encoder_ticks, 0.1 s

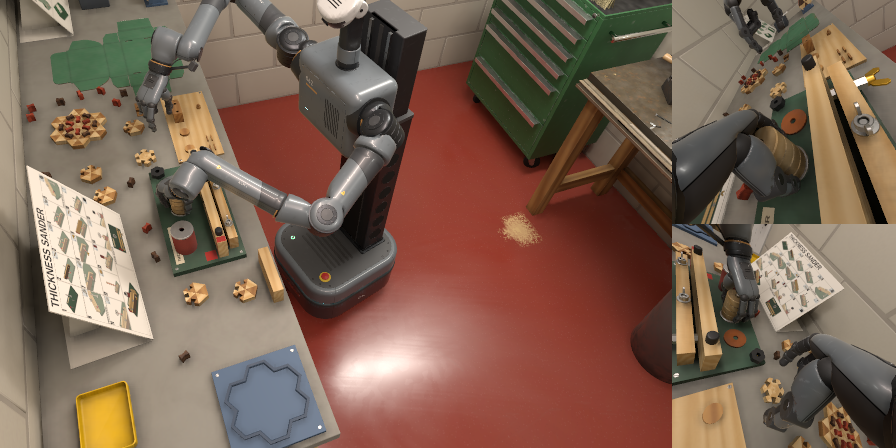R joints 80 104 -72 130 93 -50 23, 532 -263 150, 1 0 -100, 90 43 0, 44, tips 17 5 123, 27 87 125, 6 43 75, -13 40 66. L joints 60 33 -44 89 82 -74 -24, 602 -23 45, 0 0 -100, -17 99 0, 45, tips 16 -16 123, 26 -77 125, 6 -77 125, -15 -70 121. Torso joints 547. Base. Camera 879 948 1230, -41 -45 -80, -80 59 8
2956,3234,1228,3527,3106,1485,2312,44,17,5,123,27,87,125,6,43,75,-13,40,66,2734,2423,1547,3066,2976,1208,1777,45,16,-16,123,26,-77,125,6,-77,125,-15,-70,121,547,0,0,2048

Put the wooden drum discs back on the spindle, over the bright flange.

2956,3233,1229,3527,3106,1484,2312,43,16,5,123,27,88,125,6,44,74,-13,40,67,2731,2425,1546,3072,2968,1212,1792,30,17,-26,122,26,-71,124,6,-73,124,-15,-70,121,547,0,0,2048
